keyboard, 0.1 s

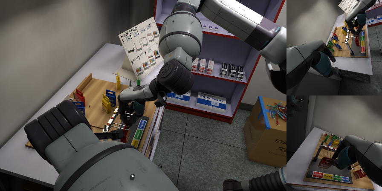R -11 561 585, -11 99 -4, -89 -8 46, 0, tips 22 50 153, 25 67 154, 9 56 78. L -137 504 375, 0 100 0, 34 0 -94, 11, tips 21 -36 153, 23 -81 155, 9 -54 93. Base. Camera 756, 5 60 80, 100 -8 0

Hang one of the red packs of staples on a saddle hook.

R> a6 w2
